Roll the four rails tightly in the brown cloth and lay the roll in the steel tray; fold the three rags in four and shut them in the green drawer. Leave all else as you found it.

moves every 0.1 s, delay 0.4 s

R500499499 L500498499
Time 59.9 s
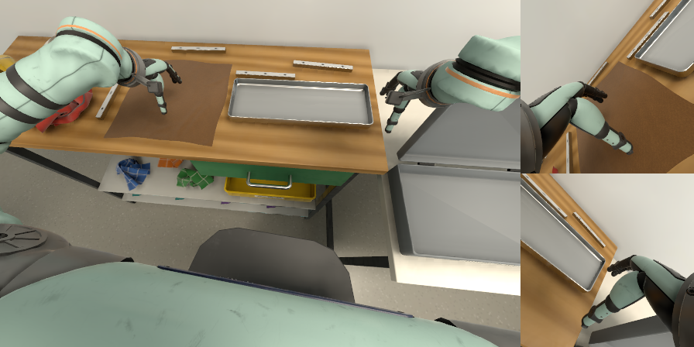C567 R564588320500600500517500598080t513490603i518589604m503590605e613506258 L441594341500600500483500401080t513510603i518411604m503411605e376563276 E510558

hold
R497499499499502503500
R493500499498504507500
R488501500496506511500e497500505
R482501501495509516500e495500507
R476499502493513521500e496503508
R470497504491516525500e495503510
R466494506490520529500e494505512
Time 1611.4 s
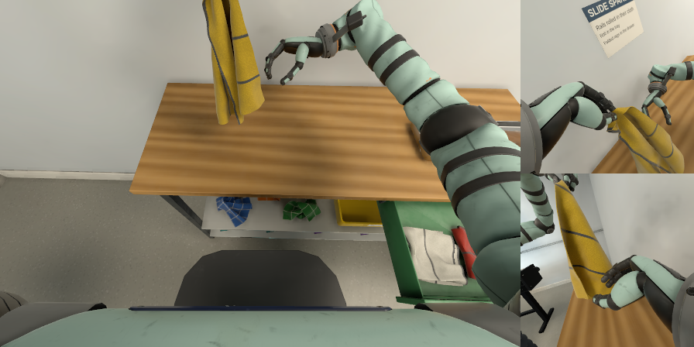C562 R506573347451547427415492552024t513521605i518558605m504558605e576565301 L479527345538592511464525410000t514463603i519454605m504455604e396532293 E500555

R494505488e499512496
R494505489e499512496
R494505489e499510496
R495504489
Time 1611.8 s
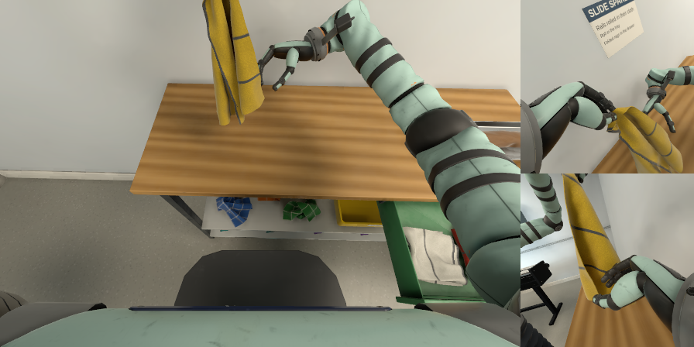C561 R502575342453546425413493550024t513521605i518558605m504558605e575570300 L479527345538592511464525410000t514463603i519454605m504455604e396532293 E500555

R497501493
hold
hold
hold
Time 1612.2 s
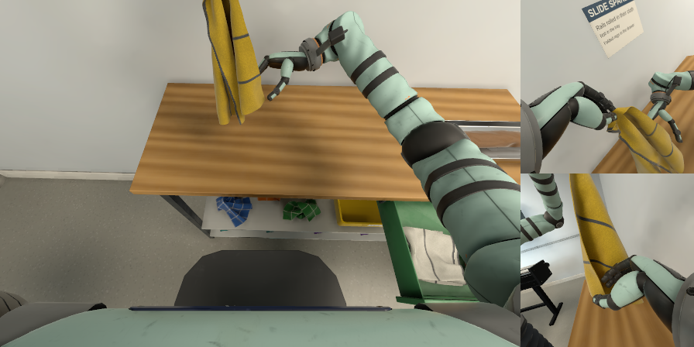C562 R500578338453547425414493550024t513521605i518558605m504558605e576574298 L479527345538592511464525410000t514463603i519454605m504455604e396532293 E500555

hold
hold
hold
hold
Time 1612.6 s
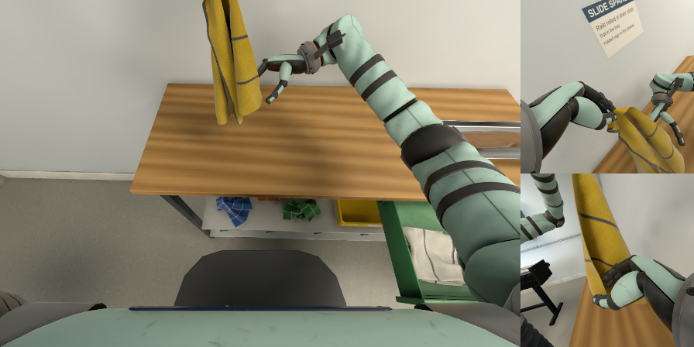C561 R500578338453546425414493550024t513521605i518558605m504558605e576575298 L479527345538592511464525410000t514463603i519454605m504455604e396532293 E500555

hold
hold
hold
hold
hold
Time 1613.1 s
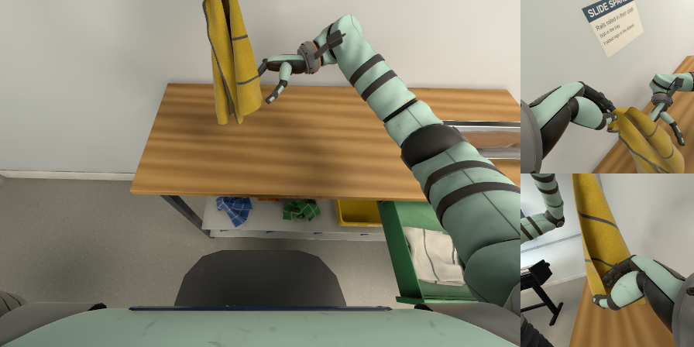C561 R500578338453546425414493550024t513521605i518558605m504558605e576575298 L479527345538592511464525410000t514463603i519454605m504455604e396532293 E500555

hold
hold
R498500497t500504500i500497500m500497500
R497500497t500505500i500495500m500495500
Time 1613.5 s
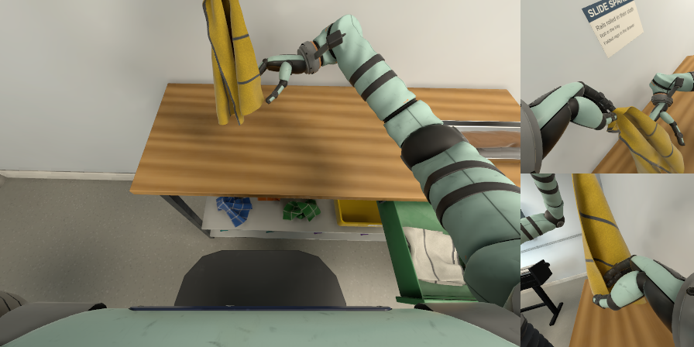C561 R500578338453546425414493550024t513521605i518558605m504558605e576575298 L479527345538592511464525410000t514463603i519454605m504455604e396532293 E500555

R498500497t500505500i500495500m500495500
Rt500505500i500495500m500495500
Rt500501500i500498500m500499500
Rt500506498i500496499m500498499
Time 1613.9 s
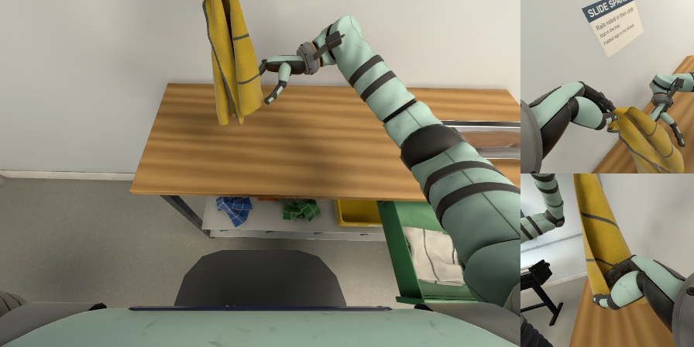C561 R499578337453546425413493550021t513522605i518557605m504556605e576575297 L479527345538592511464525410000t514463603i519454605m504455604e396532293 E500555

Rt500502500i500497500m500498500
Rt500505499i500497499m500498500
Rt501510497i500494498m500497499
Rt499500500i500498500m500498500
Rt499501501i500498501m500496500
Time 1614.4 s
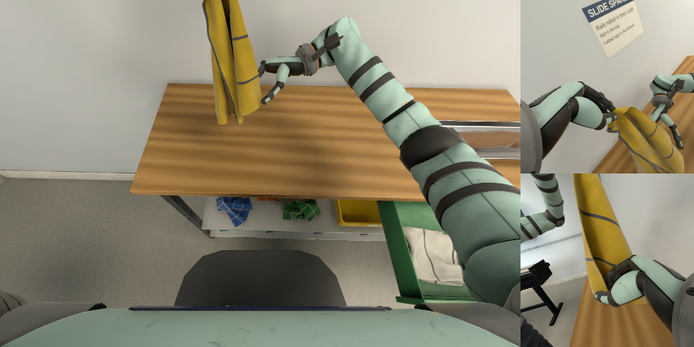C561 R499579337453546425413493550011t513528604i518551605m504552605e576576297 L479527345538592511464525410000t514463603i519454605m504455604e396532293 E500555

hold
Rt500502501i500496500m500496500
Rt500504500i500495500m500495500
Rt500505500i500495499
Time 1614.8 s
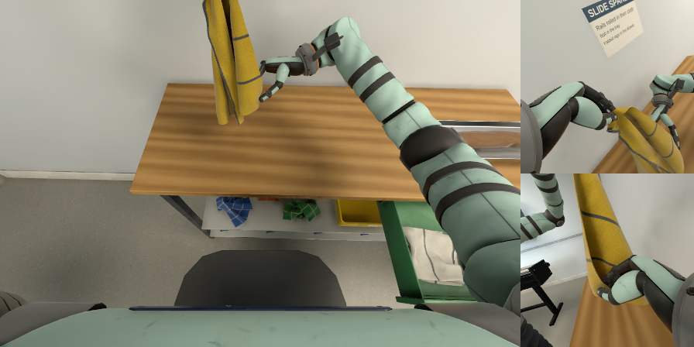C561 R499579337453546425414493550002t513533603i518547605m504548605e576576297 L479527345538592511464525410000t514463603i519454605m504455604e396532293 E500555

Rt500506500i500494499m500495500
Rt500507499i500494498m500494500
Rt501508497m500497498
Rt501518494i498488495m500493496
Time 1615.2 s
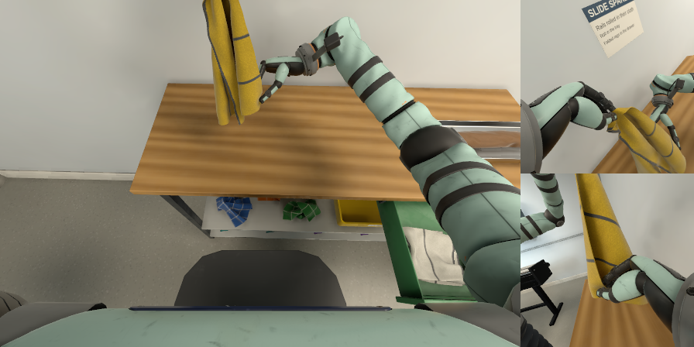C561 R499579337453546425414493550000t513533605i518545606m504544605e576576297 L479527345538592511464525410000t514463603i519454605m504455604e396532293 E500555

Rt502525490i497484493m501491495
Rt503525491
Ri498484493
Rt502525490
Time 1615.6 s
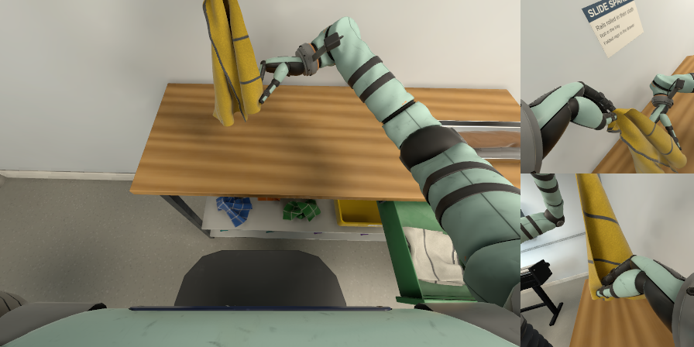C561 R499579337453546425414493550000t513533606i519543606m504542607e576576297 L479527345538592511464525410000t514463603i519454605m504455604e396532293 E500555

hold
hold
R507494503503504499500 L499500501500498501500
R513491507506507498500 L498501504500496501500
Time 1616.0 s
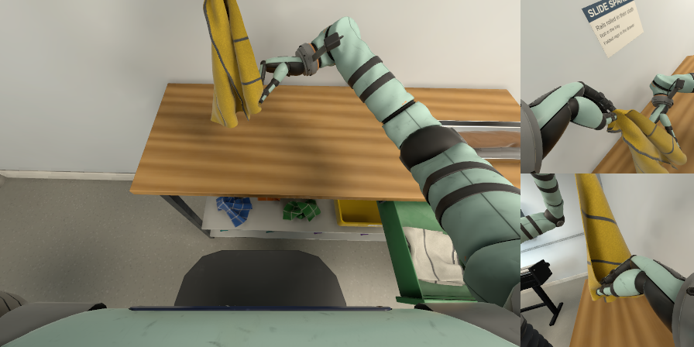C561 R499579337453546425414493550000t514535606i519541605m507542607e576576297 L479528345538592511464525410000t514463603i519454605m504455604e396532293 E500555

R515490508507508497500 L499501505501496502500
R515490508506508497500 L499502505501496502500
R515489508506509498500 L498502505501496502500
R515489508507509498500 L497501505501496502500
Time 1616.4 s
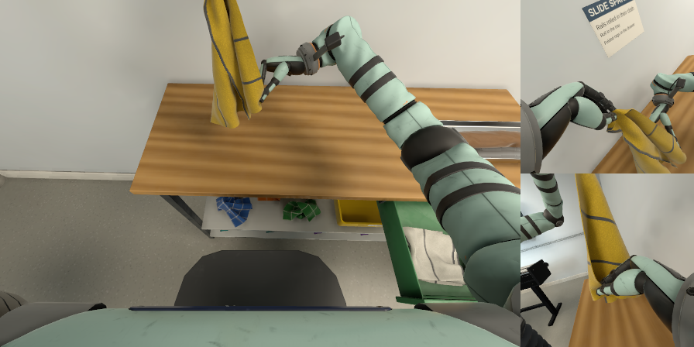C561 R500578338452548427415493552000t514535606i519541605m507542607e578575297 L479528345538592511465525410000t514463603i519454605m504455604e396532293 E500555

R514490508507508497500 L498501505501496501500
R514490508506508497500 L498502506501496501500
R514487509506509497500 L498504507500496502500
R514485509507509496500 L499505508500496502500
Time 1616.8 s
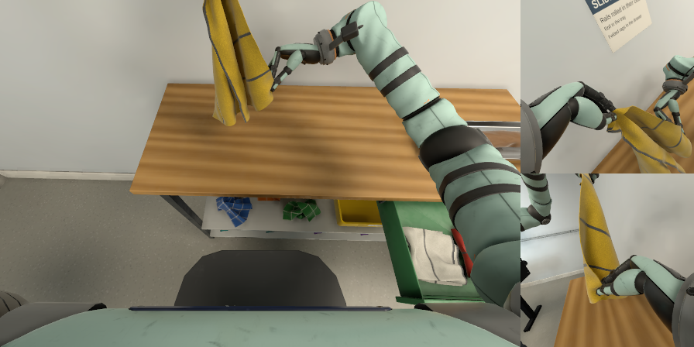C561 R506574343445557439422491562000t514535606i519541605m507542607e584574295 L477529348534593514470525408000t514463603i519454605m504455604e396532293 E500555

R514484509507509495500 L499505508500496502500
R514484510507509495500 L499506508500496502500
R513483510507509496500 L499506508500495502500
R513483509507509496500 L499506508500495501500
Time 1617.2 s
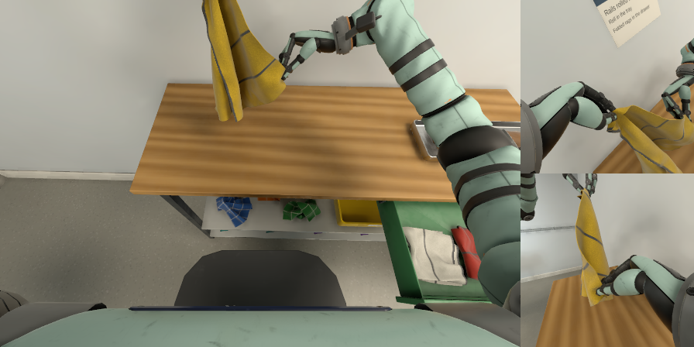C561 R512570347441565453430488570000t514535606i519541605m507542606e591571294 L476531352531594517475525406000t514463603i519454605m504455604e398531294 E500555

R513484509507509495500 L499505508500496501500
R513484510506510495500 L498505508500496502500
R511483510506510495500 L498505509500495502500
R509482510506509494500 L499506509500495502500
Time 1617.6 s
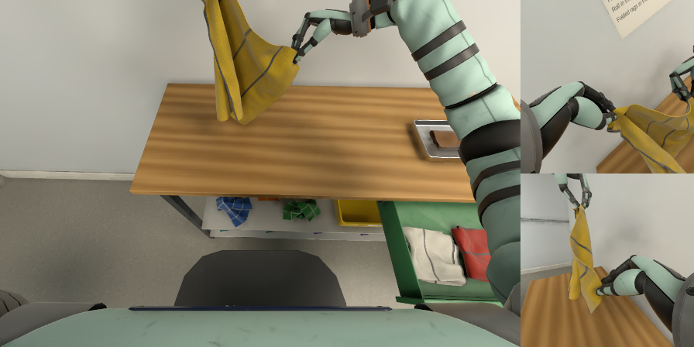C561 R518564353440573468439484578000t514535606i519541605m507542606e595566293 L476534356527594518480524405000t514463603i519454605m504455604e399532296 E500555

R509483510505509493500 L499506508500496503500
R508483509505510494500 L499506508500496503500
R508482509505510494500 L499505508500495502500
R509482509505510493500 L498505508500495502500
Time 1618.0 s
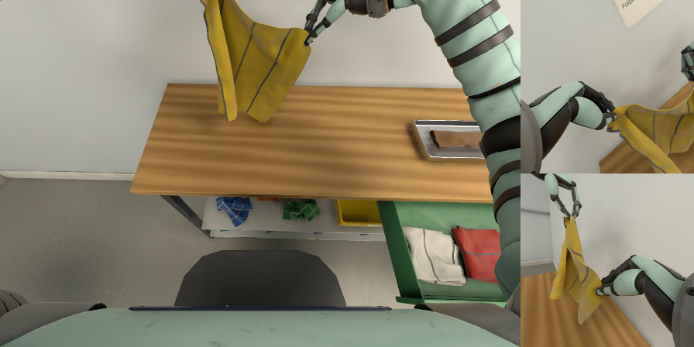C561 R524558358442580484450481584000t514535606i519541605m507542606e599560292 L475537361524595519486523404000t514463603i519454605m504455604e402532297 E500555

R509483510505510493500 L499506508500495502500
R507484509505509494500 L499506508500496502500
R504489505503505497500 L499503505
R501495501501502499500
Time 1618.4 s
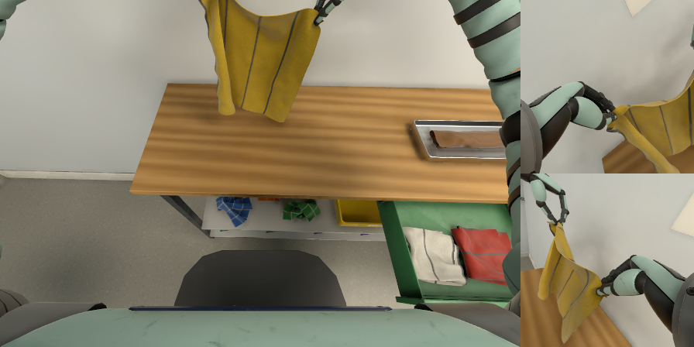C561 R528551363449586498461479589000t514535606i519541605m507541606e600553292 L475541365519596520492522403000t514463603i519454605m504455604e404532298 E500555

hold
hold
hold
L499498498500499500500
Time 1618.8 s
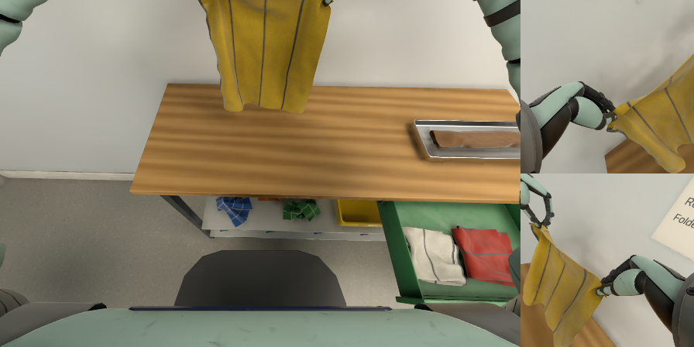C561 R531545368457590509470476592000t514535606i519541605m507541606e600547293 L474544369515597521497522402000t514463603i519454605m504455604e407533300 E500555

hold
hold
hold
hold
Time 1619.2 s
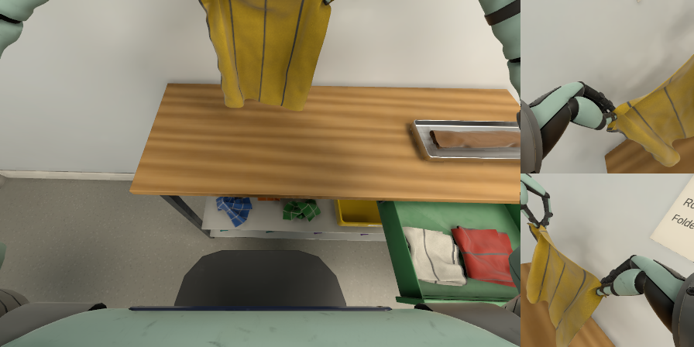C561 R532545368457590509470476592000t514535606i519541605m507541606e600547293 L474544369515597521497522402000t514463603i519454605m504455604e407533300 E500555

hold
hold
hold
hold
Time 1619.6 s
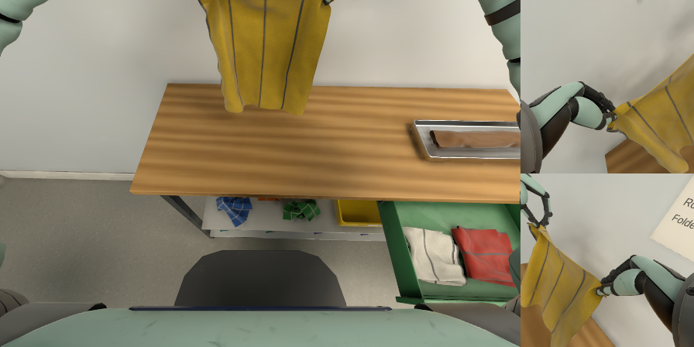C561 R532545368457590509470476592000t514535606i519541605m507541606e600547293 L474544369515597521497522402000t514463603i519454605m504455604e407533300 E500555

hold
hold
hold
hold
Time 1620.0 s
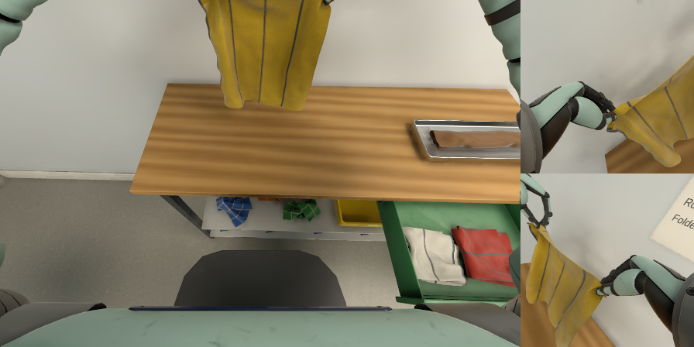C561 R532545368457590509470476592000t514535606i519541605m507541606e600547293 L474543369515597521497522402000t514463603i519454605m504455604e407533300 E500555

hold
hold
hold
hold
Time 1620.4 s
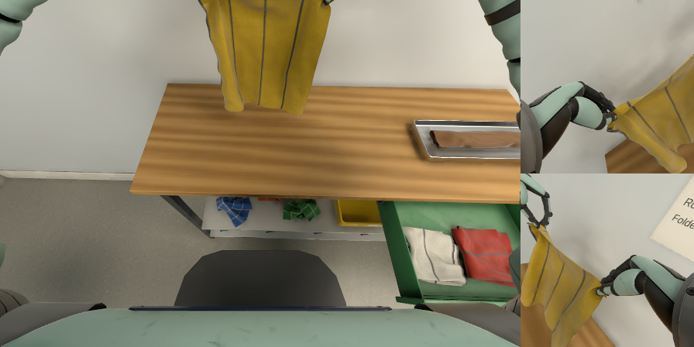C561 R532545368457590509470476592000t514535606i519541605m507541606e600547293 L474543369515597521497522402000t514463603i519454605m504455604e407533300 E500555

hold
hold
hold
hold
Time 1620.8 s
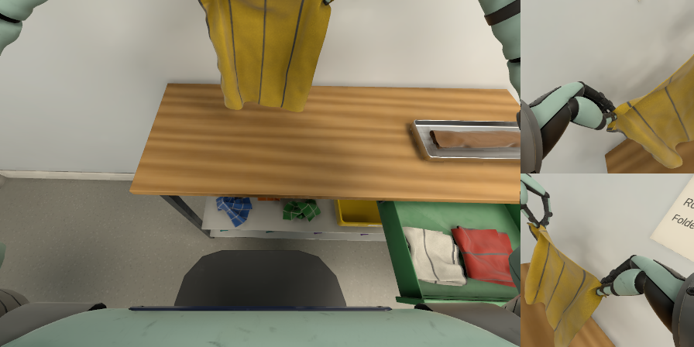C561 R532545368457590509470476592000t514535606i519541605m507541606e600547293 L474543369515597521497522402000t514463603i519454605m504455604e407533300 E500555

hold
hold
hold
hold
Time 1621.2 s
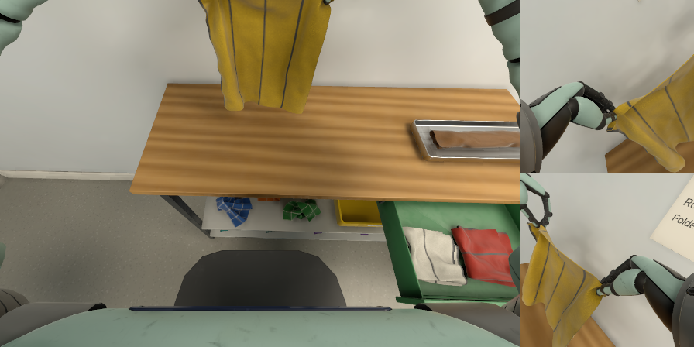C561 R532545368457590509470476592000t514535606i519541605m507541606e600547293 L474543369515597521497522402000t514463603i519454605m504455604e407533300 E500555

hold
hold
hold
hold
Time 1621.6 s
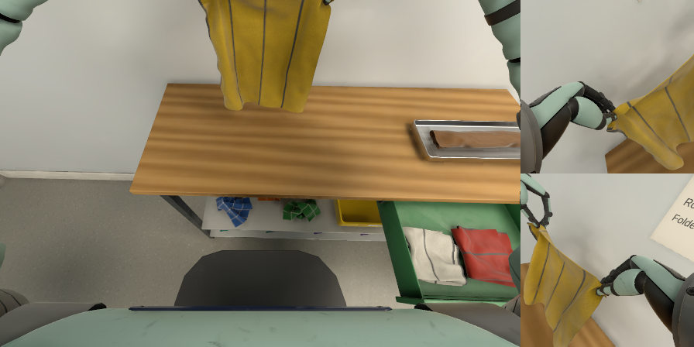C561 R532545368457590509470476592000t514535606i519541605m507541606e600547293 L474543369515597521497522402000t514463603i519454605m504455604e407533300 E500555

hold
hold
hold
hold
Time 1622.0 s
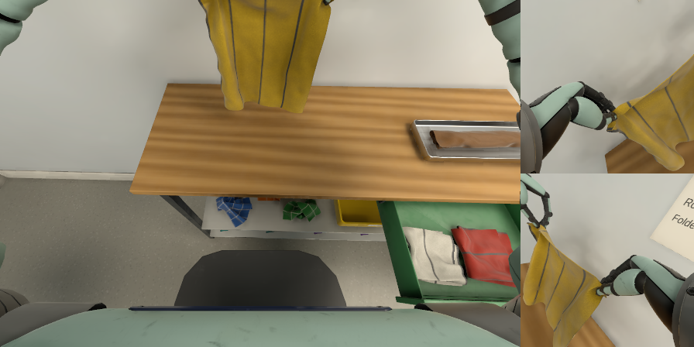C561 R532545368457590509470476592000t514535606i519541605m507541606e600547293 L474543369515597521497522402000t514463603i519454605m504455604e407533300 E500555

hold
hold
hold
hold
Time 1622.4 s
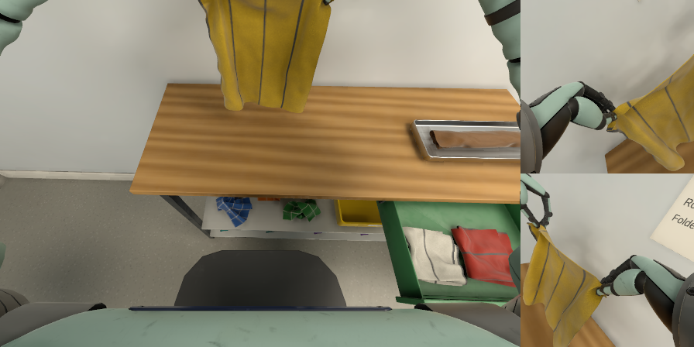C561 R532545368457590509470476592000t514535606i519541605m507541606e600547293 L474543369515597521497522402000t514463603i519454605m504455604e407533300 E500555

hold
hold
hold
hold
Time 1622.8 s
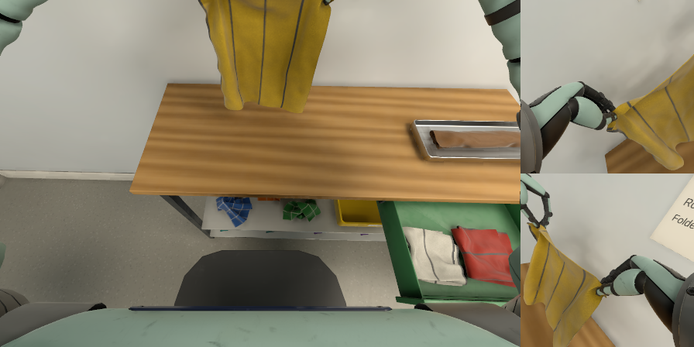C561 R532545368457590509470476592000t514535606i519541605m507541606e600547293 L474543369515597521497522402000t514463603i519454605m504455604e407533300 E500555

hold
hold
R501505505501500499500 L499507506501500502500
R502512511501500498500 L499515512502499504500
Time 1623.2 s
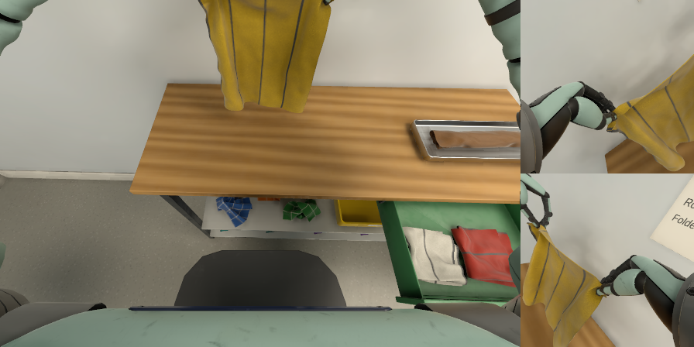C561 R532545368457590509470476592000t514535606i519541605m507541606e600547293 L474543369515597521497522402000t514463603i519454605m504455604e407533300 E500555

R502515515501501498500 L498518515503499504500
R503515513501501498500 L498517513503499504500t501484493
R501515502501500499500 L499516502503499504500
R500515490502500500500 L499515490
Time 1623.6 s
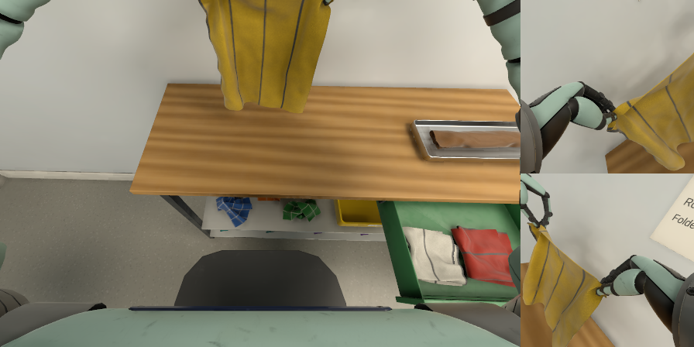C561 R532547370458590510470476592000t514535606i519541605m507541606e599549294 L474546371513597522497522403000t514463603i519454605m504455604e408535301 E500555

R500514485503501501500 L500514485503499502500
R500514484503500501500 L500515484503499502500
R500514482502500501500 L499515483503500502500
R499514480502500501500 L499515481503500502500
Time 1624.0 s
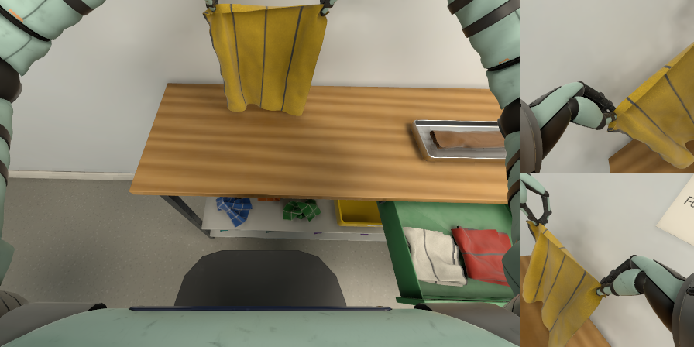C562 R533554374460591511470476592000t514535606i519541605m507541606e598551294 L473553375507596525497526403000t514463603i519454605m504455604e409538301 E500555

R499514479503500501500 L499514479503499502500
R499514478503500501500 L500514478503499502500
R499514478502499501500 L500514478m500506497
R500515479502499500500 L499516479501500501500
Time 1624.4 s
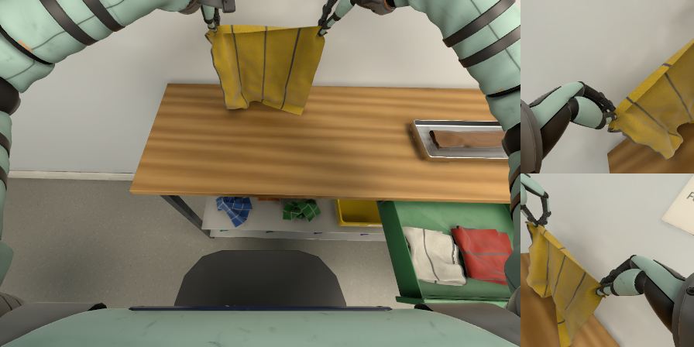C561 R533561368459590515471471591000t514535606i519541605m507541606e603557289 L473560369505595530497530405000t514463603i519454605m504455604e405542300 E500555

R499516479502500500500 L499517480501500500500
R499516480 L499516480501500500500t501484492m501505498
R499516480501500501500 L499516479501500500500
R499516479 L499516479502500500500
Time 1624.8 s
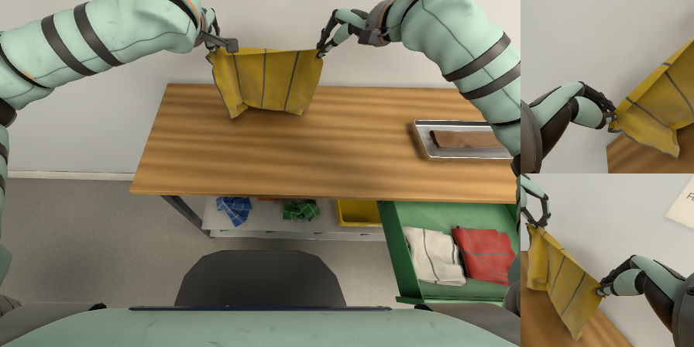C561 R532568359457588519471467590000t514535606i518541605m507541606e609563283 L473567360502594534497534406000t514463603i519454605m503455604e401546298 E500555

R499515479501499500500 L499516479
R499515479502499500500 L499516479501500500500
R499516479502500501500e503518483 L500517480502500500500
R499517479502500501500e503519483 L500517480502500500500
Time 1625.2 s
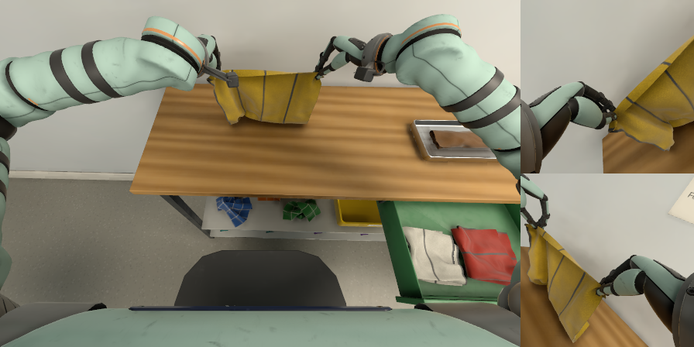C561 R532575350457588521472464589000t514534606i518541605m507541606e613569276 L473575351502593536497536407000t514463603i519454605m504456604e398550296 E500555

R499517479e503517482 L499517479502500500500
R499517479502500501500e502516481 L499518479502499500500
R499517479502500501500e502516480 L499517479502499500500
R499518479502500500500 L499518479502500501500
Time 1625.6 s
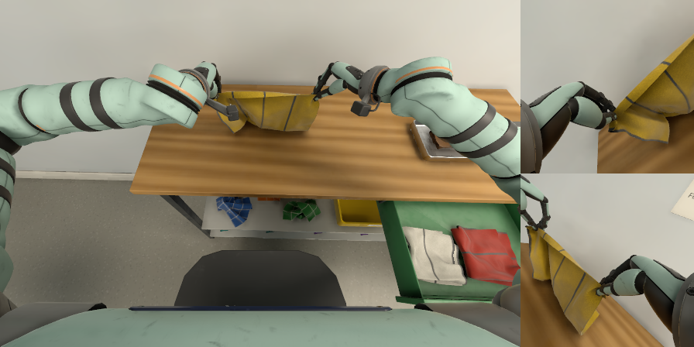C561 R532583341456587524471462588000t514534606i518541605m507541606e616575269 L473583343502592539497539408000t514463603i519454605m504455604e396556294 E500555

R499517479502500500500 L500517480502500501500
R499517479502500501500 L500517480502500500500
R499518479502499501500 L499519479502500499500e498516492
R499520480502499501500 L499520479503501499500
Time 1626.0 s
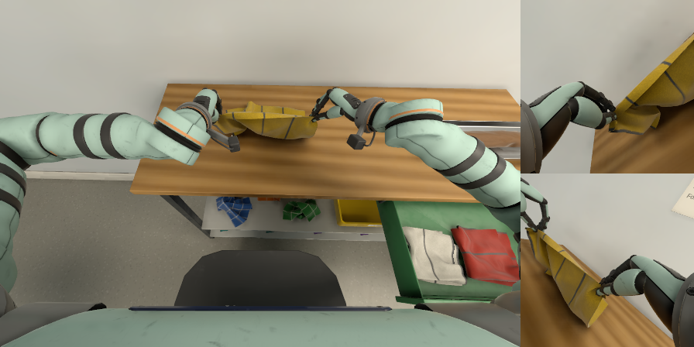C561 R531591333455585526472459587000t514534606i518541605m507541606e617582260 L472591334502591542498542409000t514463603i519454605m504455604e396563291 E500555

R499520480503500501500 L499520479503501499500
R499520479503500501500 L499521480503500499500
R499520479503500501500 L499521480503501498500
R499521479503500501500 L499521480503501498500e498513490
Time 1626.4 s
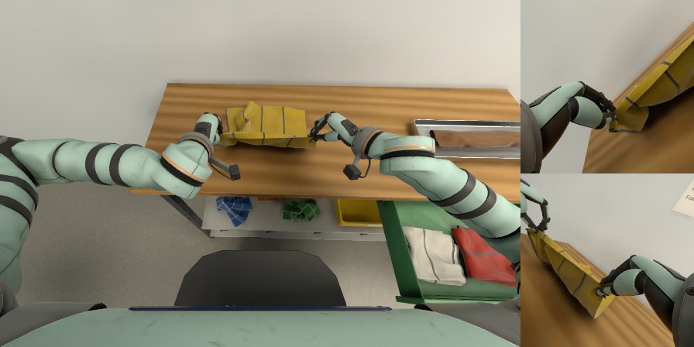C561 R531601323454584529472455585000t514534606i518541605m507541606e617591247 L472601324503589546498546411000t514463603i519454605m504455604e395573287 E500555

R499522479503500501500 L499522479503501498500e498512490
R500522480503500501500 L499522480504502497500e498511489
R499513487503500501500 L499513487
hold
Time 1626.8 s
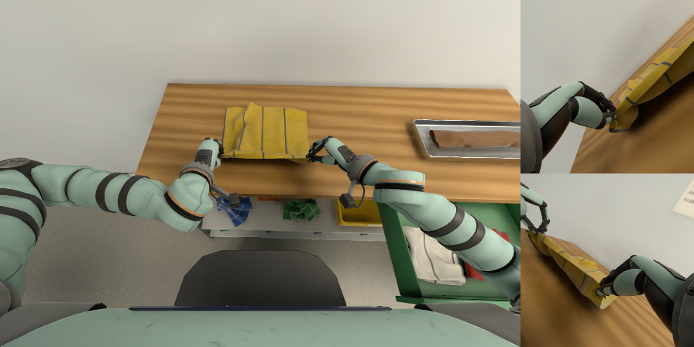C561 R531610314453582533473451583000t514534606i518541605m507541606e614598232 L472610316505586550498550414000t514463603i519454605m504455604e395581282 E500555

hold
L500499500
hold
hold
